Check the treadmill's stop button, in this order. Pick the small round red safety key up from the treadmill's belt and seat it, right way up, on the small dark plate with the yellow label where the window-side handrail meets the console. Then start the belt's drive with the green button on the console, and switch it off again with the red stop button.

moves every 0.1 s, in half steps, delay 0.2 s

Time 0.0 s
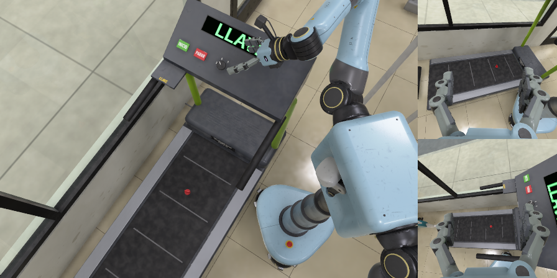C568 R516711401428563528551521584104e610683444 L489820202450550571577489562104e587787200

hold
R497500499
R490504495502496499500
R475510489504488499500
R457520485506480498500
R440532478506474500500
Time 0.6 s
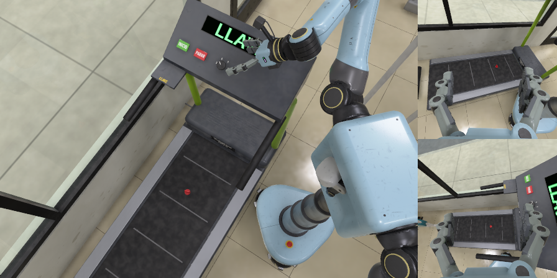C568 R512712399427563525546519587104e608683444 L489820202450550571577489562104e586787200

R429544469506468500500
R423556460507464502500
R422570454507462502500
R421584453508460504500
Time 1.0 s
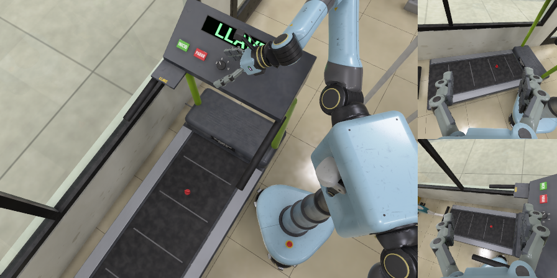C568 R499721393423563512527515595104e591692450 L489820202450550571577489562104e586787200

R427596451506460504500
R436608454502462506500
R450616458503466508500
R462622462503472509500e473640501
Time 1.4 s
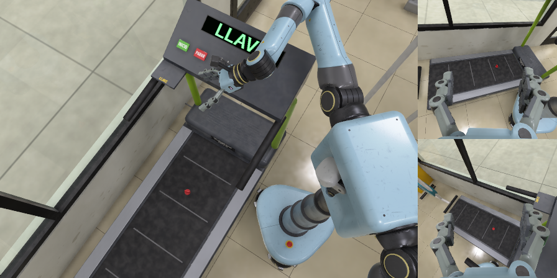C568 R483741383421561491498511599104e574714453 L489820202450550571577489562104e586787200

R479624469503476509500e493630492 Le500500500
R494622475505480509500
R503616484505486509500
R512608492506490506500
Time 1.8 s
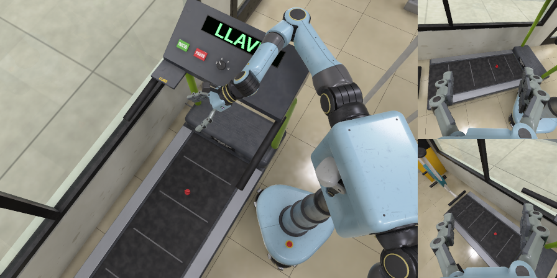C568 R477768377420556478479508597104e571743452 L489820202450550571577489562104e587787200

R520596496506492504500
R523578499508496504500
R523560499507498502500
R517544501504498501500
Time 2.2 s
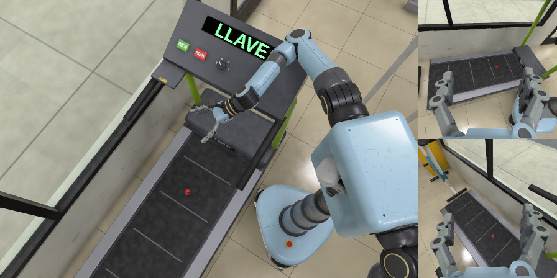C568 R481788376419553476473502596104e581763448 L489820202450550571577489562104e586787200

R511524501
R504510501
hold
hold
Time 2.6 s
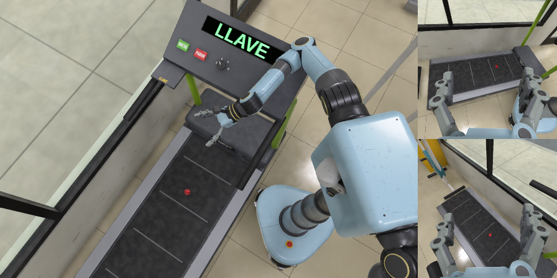C568 R483794376419553476472500596104e585768446 L489820202450550571577489562104e586787200

hold
R522514495500496500500
R546534487500490500500
R569548479496486501500
R582556475494484502500
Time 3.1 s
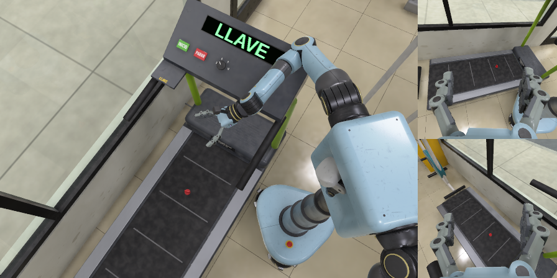C568 R486797375419553475470500595104e587765448 L489820202450550571577489562104e586787200

R590558472495480504500
R592554472493478504500
R593548469492474503500
R595540468490472501500
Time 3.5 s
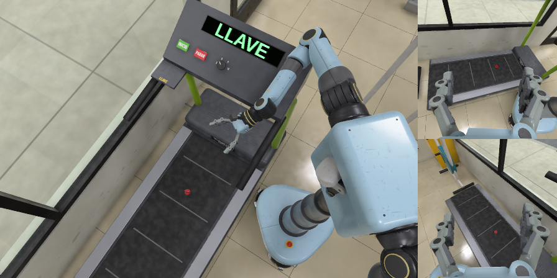C568 R504808369422550463458502591104e598759451 L489820202450550571577489562104e586787200

R590528466490470501500
R585518463492470501500
R578508461492472503500
R573500461491472503500
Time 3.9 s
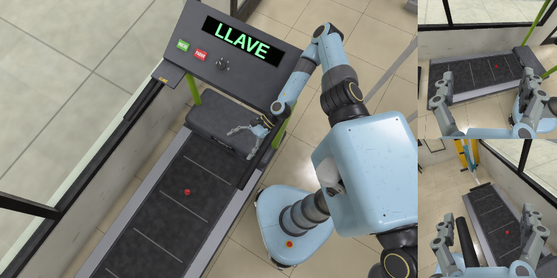C568 R523815362430545445441507580104e607755451 L489820202450550571577489562104e586787200

R568498458490472501500
R564498451489474499500
R556502448491476497500
R551510443492476494500 L502498499
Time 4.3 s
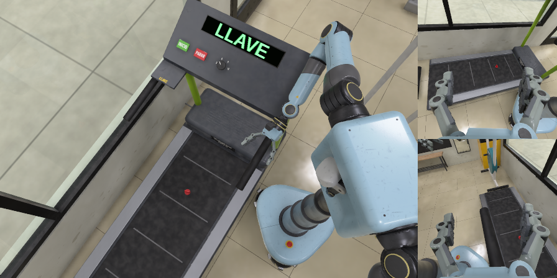C568 R541816352443539428425511565104e617757448 L489820202450550571577489562104e586787200

R546526441497478492500
R541540438504480492500
R541554438511480494500
R541570440516480499500
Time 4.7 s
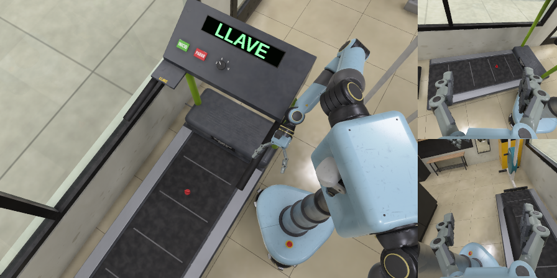C568 R550820342455538420417515554104e638774429 L489820202450550571577489562104e587787200

R540584449522484503500
R535590461527490506500
R528578476525494504500
R518556490518496504500
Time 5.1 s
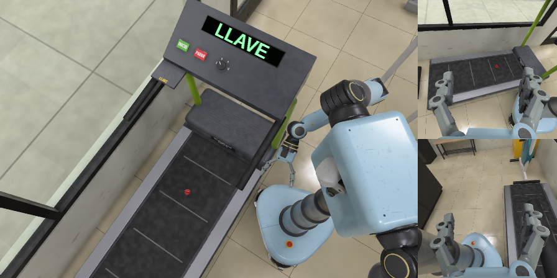C568 R559836330463549421412508546104e653785395 L489820202450550571577489562104e587787200

R508530497511498503500
hold
R500502500
hold
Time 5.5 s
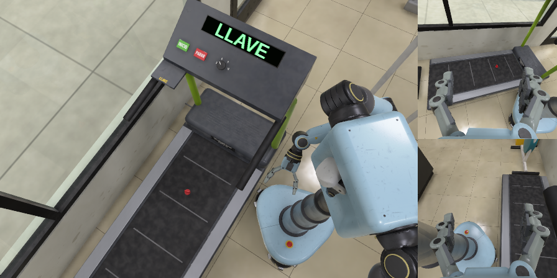C568 R562846328463557427411500545104e656786386 L489820202450550571577489562104e587787200

hold
R498502501 L500504500
R498508501e499512503 L500510500e500510500
R500518500e499520503 L500518500e502520499
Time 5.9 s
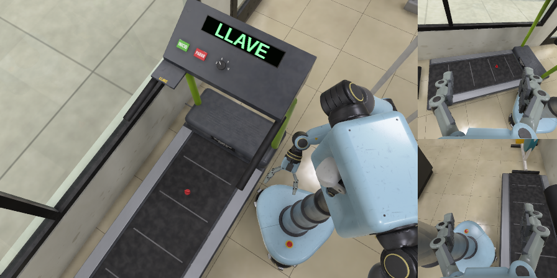C568 R562847328463558427411500545104e655786386 L489820202450550571577489562104e586787200

R500526500e501528502 L502526499e502530499
R500534500e500534500 L502532499e502536499
R500540500e498540501 L500542500e500542500
R500546500e498544501 L500548500e499544503
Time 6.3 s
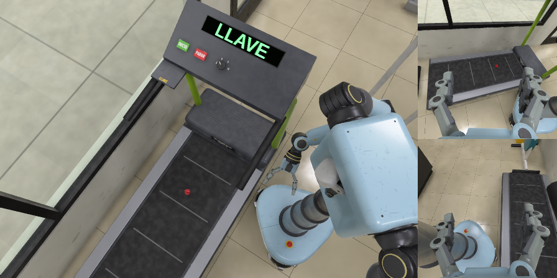C568 R562851328463558427411500545104e655792386 L489825202450550571577489562104e587793200

R500554500e496546499 L500554500e497544503
R500548500e497544499 L501548502e499544503
R500544500e498542501 L501544502e500542500
R501538502e501540502 L500538500e500542500
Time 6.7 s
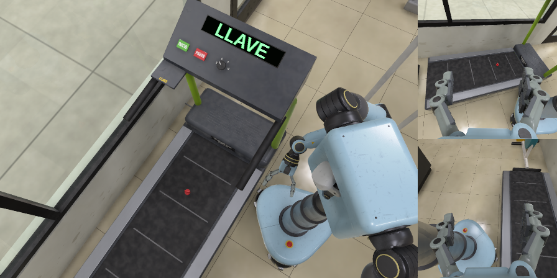C568 R562862328463557427411500545104e655802386 L489836202450550571578489562104e586803201

R501542502e500542500 L500542500e500542500
R502542499e500540500 L500540500e500542500
R502540499e500540500 L500538500e502542499
R500540500e500540500 L500540500e501542497
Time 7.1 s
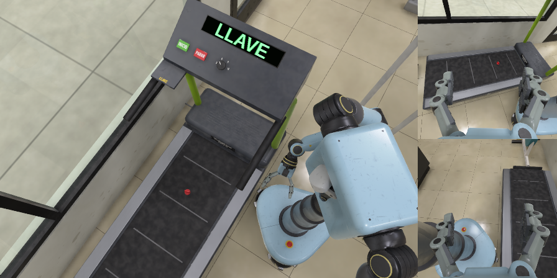C568 R562871328463558427411500545104e655810386 L489845202450550571578489562104e586812201

R500540500e498540501 L500540500e502542499
R500542500e498540501 L500542500e500542500
R500540500e498540501 L500542500e500542500
R500540500e500540500 L500540500e502542499
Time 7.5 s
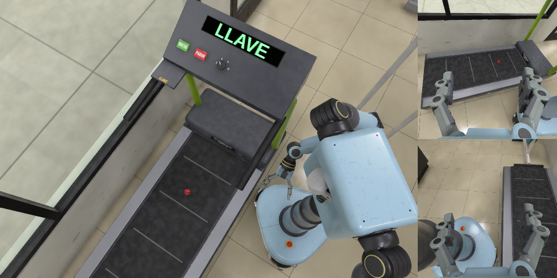C568 R562880328463557427411500545104e655819386 L489853202450550571577489562104e586821200

R501542502e498540501 L500540500e502542499
R503542501e498538501 L502542499e501542497
R502538499e500538500 L500540500e501542497
R500540500e500540500 L500540500e501544497
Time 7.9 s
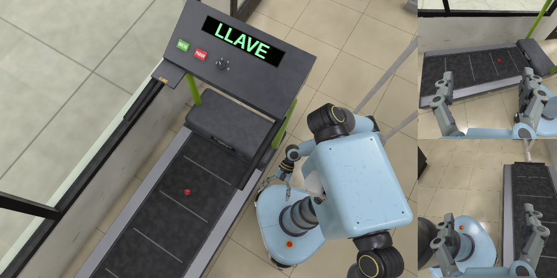C568 R562889328463558427411500545104e655827386 L489863202450550571577489562104e587830200

R500544500e498542501 L500542500e501544497
R500540500e498540501 L501542502e501544497
R500538500e500538500 L501540502e501544497
R500540500e498538501 L500540500e501544497
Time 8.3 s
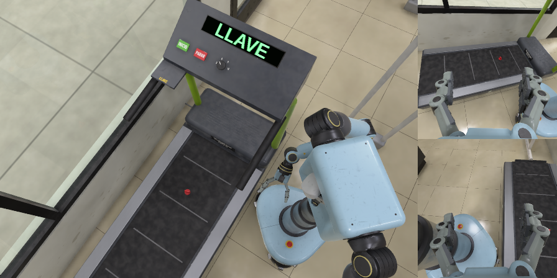C568 R562898328463557427411500545104e654836386 L489872202450550571577489562104e587840200

R500544500e498540501 L500542500e501544497
R500542500e498538501 L500540500e501544497
R503540501e498538501 L500540500e501544497
R503540501e498538501 L500540500e501544497
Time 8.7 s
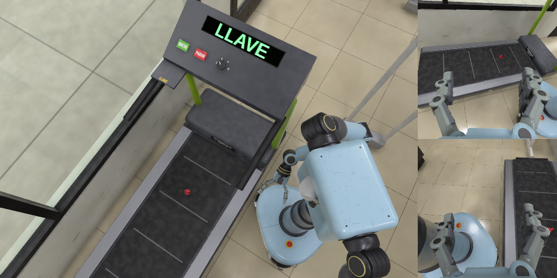C568 R562908328463557427411500545104e654844386 L489882202450550571577489562104e587849199

R500542500e497540499 L500542500e501544497
R498540501e497540499 L500540500e501544497
R500538500e498538501 L501538502e503544497
R500532500e500534500 L501532502e504542494
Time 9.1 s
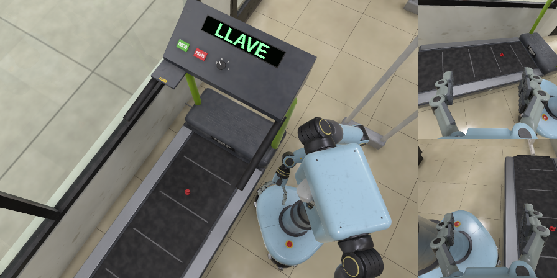C568 R562916328463557427411500545104e654853386 L489890202450550571577489562104e587859199

R500524500e500528500 L502524499e504536494
R500516500e500520500 L499514498e503522495
R500510500 L500506500
hold
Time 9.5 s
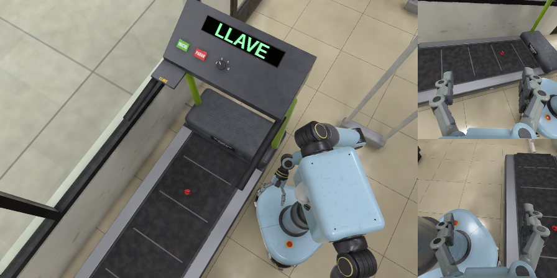C568 R562923328463558427411500545104e654859386 L489896202450550571577489562104e588866197

hold
hold
hold
hold
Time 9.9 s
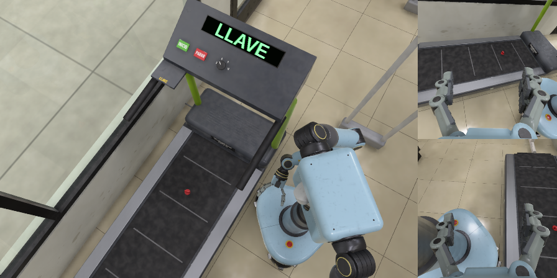C568 R562923328463557427411500545104e654859386 L489896202450550571577489562104e588866197

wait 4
L500500500
hold
R500502500 L500502500
R500508500e501508502 L500508500e500510500
R501516502e499516503 L500518500e501520497
R503524501e499522503 L500526500e501528497
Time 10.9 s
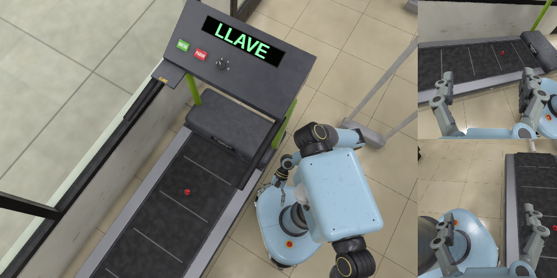C568 R562924328463557427411500545104e654859386 L489897202450550571578489562104e588867197

R502532499e498528501 L500532500e503534497
R502540499e497534499 L500540500e503542497
R500546500e496538499 L502548499e501546497
R500552500499500498500e493540498 L502554499e500546500
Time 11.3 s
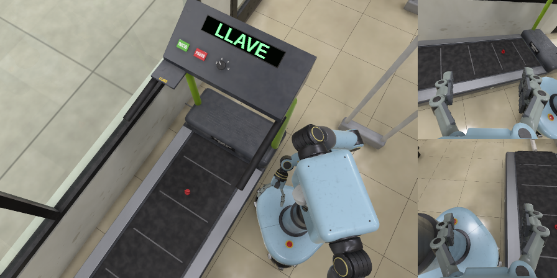C568 R562932328463558427411500545104e653865386 L489906202450550571577489562104e588874197

R500550500e493538498 L500552500e500544500
R500542500e496534499 L501544502e501544497
R501540502e497532499 L500540500e503542495
R501538502e497532499 L500538500e503542495
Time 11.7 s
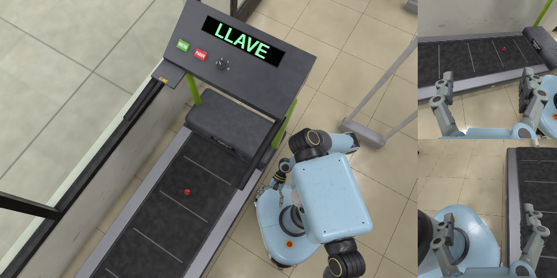C568 R562942328464558427411501545104e652874386 L489916202450550571578489562104e589884197

R500538500e497532499 L500538500e503542495
R500538500e497532499 L502538499501500497500e503542495
R502540499e497532497 L502542499e503542495
R500540500e497532499 L500540500500500500500e503542495
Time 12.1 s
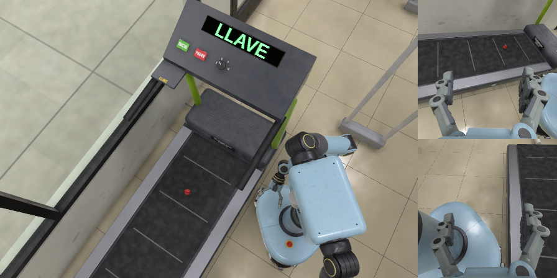C568 R562950328464558427411501545104e651881386 L489924202451550571577488562104e589893195

R500538500e497532499 L501538502e504542494
R501542502e496532499 L501542502e503542495
R503542501e496532499 L500542500e503542495
R502540499e497532499 L499540498e502542493
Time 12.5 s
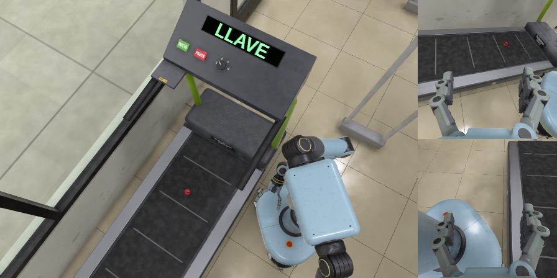C568 R563960329464558427411501545104e651888386 L489935202451550571577488562104e590902194

R500540500e495532497 L500542500e502542493
R500540500e495532497 L500540500e503542495
R501540502e496530499 L500538500e504540492
R500540500e495532497 L500540500e504542492
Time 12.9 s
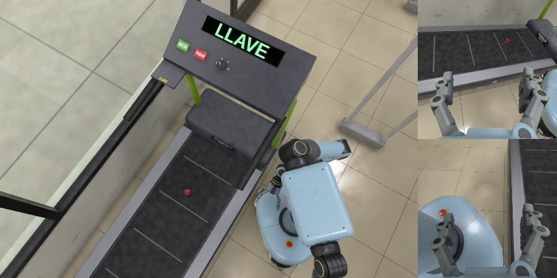C568 R563968328464558427411501545104e650895385 L489943202451550571577488562104e590911193

R500542500e495534497 L501544502e504542492
R500540500e495532497 L500540500e504542492
R500540500e493530498 L500538500e503540491
R500540500e493530498 L500538500e503540491
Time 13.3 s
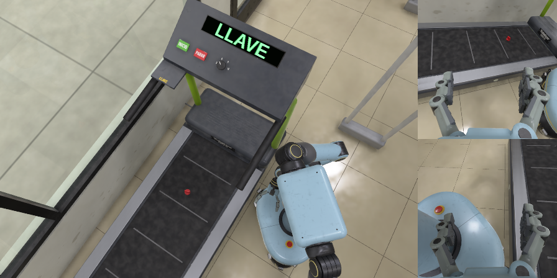C568 R563978328464558427411501545104e648901385 L489952202451550571577488562104e591920191

R500542500e493532498 L500542500e504540492
R501542502e493532498 L500542500e504540492
R501542502e493530498 L500540500e503538491
R500542500e493530498 L500540500e503538491
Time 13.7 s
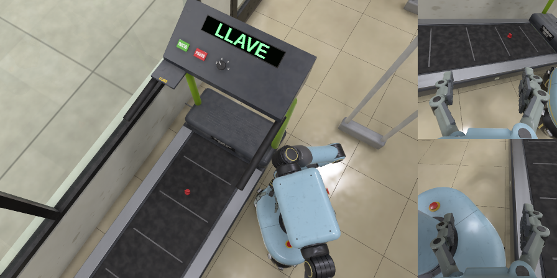C568 R563986328464558427411501545104e647908385 L489960202451550571577488562104e592929190

R500540500e492530496 L500538500e505538490
R500538500e493530498 L500538500e504536488
R498536501e493528498 L500534500e506534487
R498530501e495524497 L500528500501500502500e506530485
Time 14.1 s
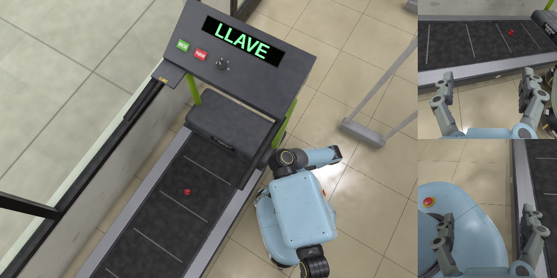C568 R563995328464558427411501545104e645915385 L489969202451550571577488562104e592937187

R498522501e496518499 L500520500e504522488
R500514500501500502500 L500510500e502514493
hold
R500502500 L500500500
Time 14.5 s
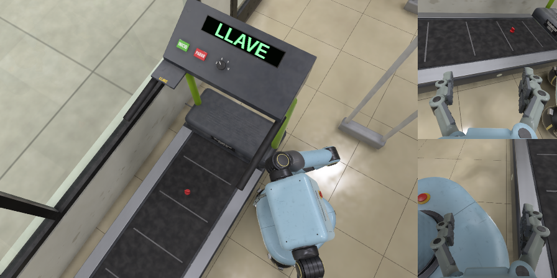C568 R562999328463558427411500545104e644919384 L489973202450550571577488562104e593942185

hold
hold
hold
hold
hold
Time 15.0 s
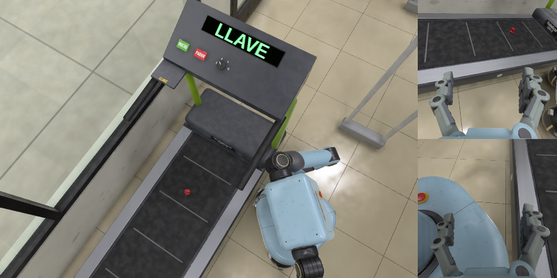C568 R562999328463558427411500545104e644919384 L489973202450550571577488562104e593942185

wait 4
R475496513499508503500
R444494529496518506500
R420496544494528506500
R406500554494534506500
R400508561494538508500
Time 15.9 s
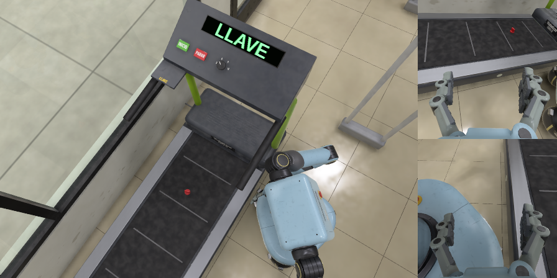C568 R552999334453554430417499555104e640922392 L489973202450550571577488562104e593942185

R401518564496538508500
R403528564496538506500
R407536563497538505500
R408542560499536504500
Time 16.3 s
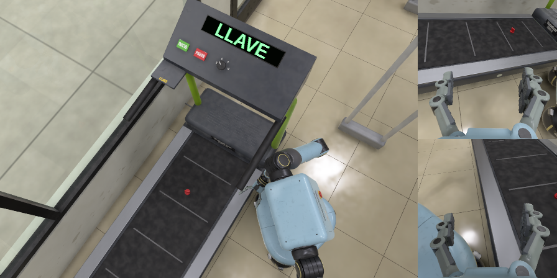C568 R533999345437550441431499572104e630931402 L489973202450550571577488562104e593942185

R408546558499536504500
R408552552499538504500
R408554545499538503500
R405552538501538502500
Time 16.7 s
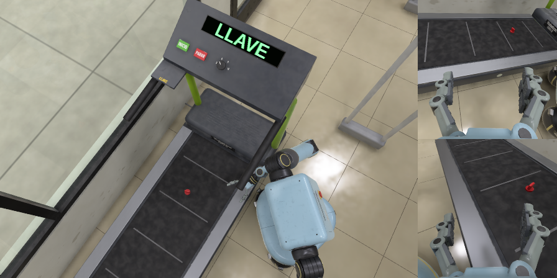C568 R513999358422546458452499588104e620943400 L489973202450550571577488562104e593942185

R403550530501538502500
R401546520500536500500 L500500500
R399540515499536498500
R398532509499536496500
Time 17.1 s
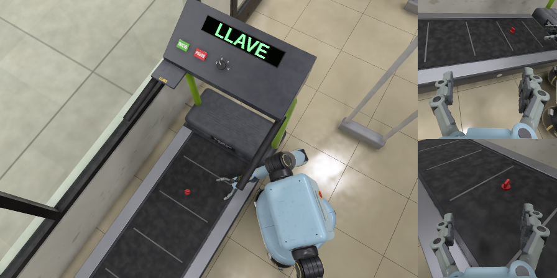C568 R492999365413544480477499597104e606956389 L489973202450550571577488562104e593942185

R393526502500534494500
R391518496499532492500
R390512492499532490500
R392510494497532486500
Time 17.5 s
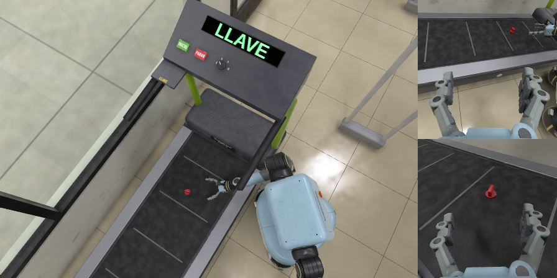C568 R467999366412547503504500600104e586966377 L489973202450550571577488562104e593942185

R398510496497532484500
R424514500497526484500
R457516504497518486500
R484512501499510490500
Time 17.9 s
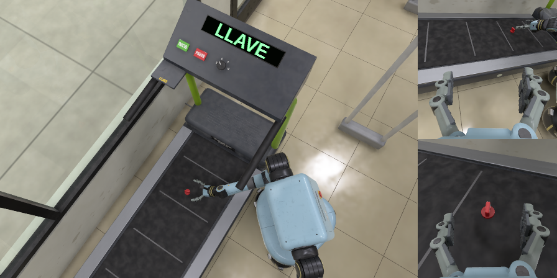C568 R446999366419555521526501597104e563968367 L489974202450550571577488562104e593942185

hold
hold
R500498500
R498500501500500500469
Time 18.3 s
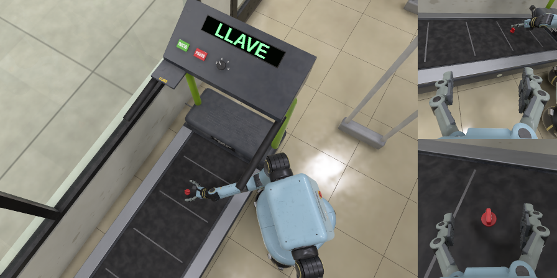C568 R444999366423559524530500595104e559968366 L489974202450550571577488562104e593942185

R487514506
R477532512501498502460
R476544510503498501460
R485548507502500499469
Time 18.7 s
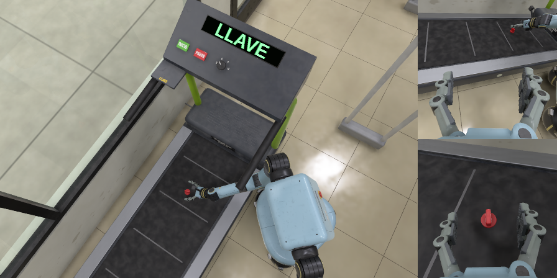C568 R441999367422558524530500596083e555968366 L489973202450550571577488562104e593942185

R494532502
hold
hold
R500500500500500500460
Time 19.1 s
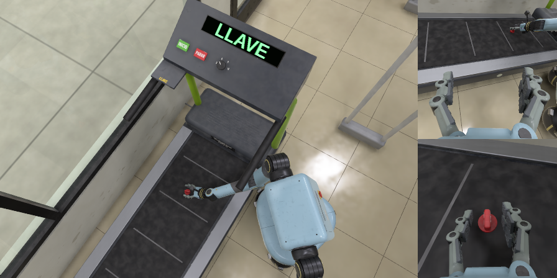C568 R439999368422558524529499596052e549966365 L489973202450550571577488562104e593942185

R500500500500500500460
R500498500498500501460
R500498500498500501466
hold
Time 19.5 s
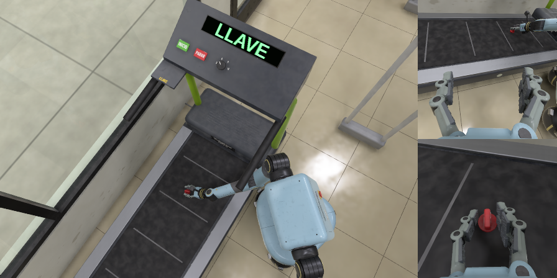C568 R439999368422558524530500596020e549966365 L489974202450550571577488562104e593942185

hold
R501498502
R501488502
R500472500
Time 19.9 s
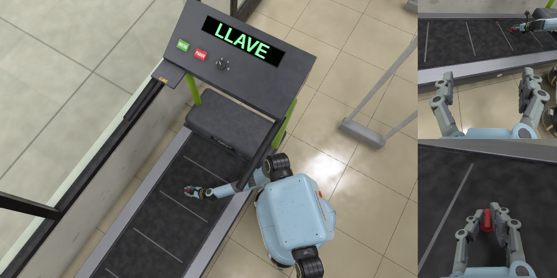C568 R439999368422558524529500596012e549966365 L489974202450550571577488562104e593942185

R500456500
R500448500
R500464500
R498484501
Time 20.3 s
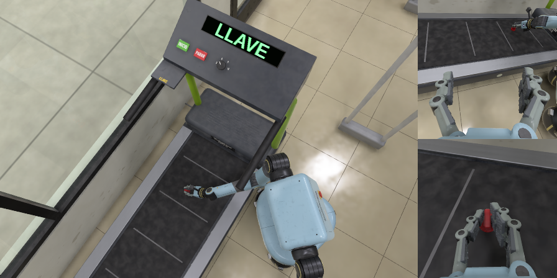C568 R439999368423559524529500596012e554967367 L489973202450550571577488562104e593942185

R500498500
hold
R504500501
R522492503503496501500
